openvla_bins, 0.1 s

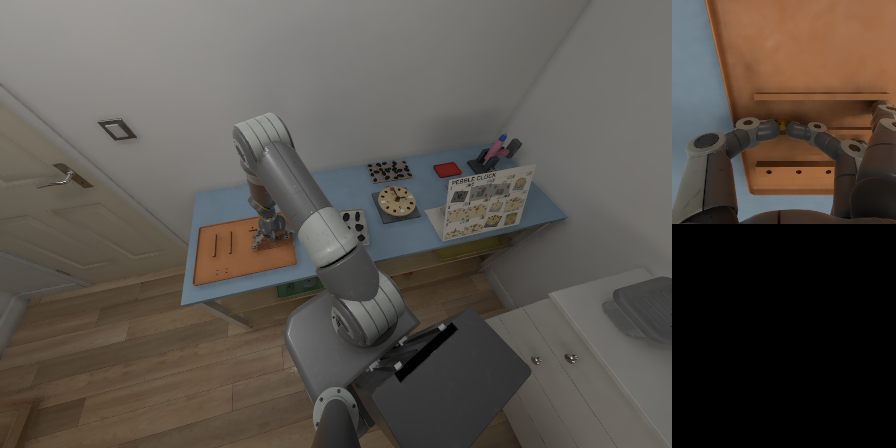R -272 67 1063, 0 55 83, -98 15 -10, 7, tips 0 -17 158, 30 114 165, 0 12 160, -30 111 168. Base. Head -34 57. Camera 940, 0 -55 -83

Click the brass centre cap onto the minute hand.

128 127 127 128 128 128 0 128 128 128 128 126 129 128 128 128 128 128 128 128 128 128 128 128
